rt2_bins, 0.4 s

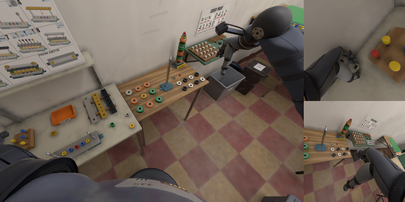R 600 -198 1188, 0 0 -100, 100 0 0, 96, tips 15 -12 123, 21 106 124, 4 106 125, -13 107 122, -28 104 102. L 77 742 821, 0 0 -100, 38 -92 0, 32, tips 15 -24 125, 24 -71 125, 6 -72 125, -10 -40 66, -22 -39 60. Base. Camera 121 13 1521, 57 10 -82, 18 -98 0

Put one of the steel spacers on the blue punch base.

0 128 128 128 128 128 128 0 128 128 128 128 128 128 128 128 128 128 128 128 128 128 128 128 128 126 128 128 128 207 129 123 128 127 132 127 128 132 127 128 128 125 129 128 125 128 128 128
